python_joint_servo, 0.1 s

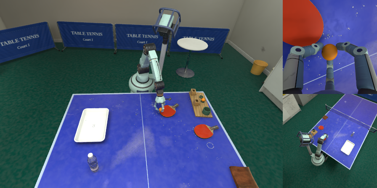R joints -15 15 110 0 27 59, 482 139 97, 27 12 -96, 69 -72 11, 34, tips 0 -26 146, 21 13 146, -21 13 146. Torso joints 153. Base. Camera 1513 -143 1178, -76 7 -65, 6 100 3
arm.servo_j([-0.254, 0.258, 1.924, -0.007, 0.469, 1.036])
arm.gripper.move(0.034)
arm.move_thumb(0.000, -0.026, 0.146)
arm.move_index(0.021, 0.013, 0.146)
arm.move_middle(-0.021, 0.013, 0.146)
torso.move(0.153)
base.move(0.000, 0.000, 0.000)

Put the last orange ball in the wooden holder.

arm.servo_j([-0.352, 0.263, 1.912, -0.003, 0.478, 1.024])
arm.gripper.move(0.020)
arm.move_thumb(0.000, -0.025, 0.146)
arm.move_index(0.019, 0.011, 0.145)
arm.move_middle(-0.020, 0.012, 0.145)
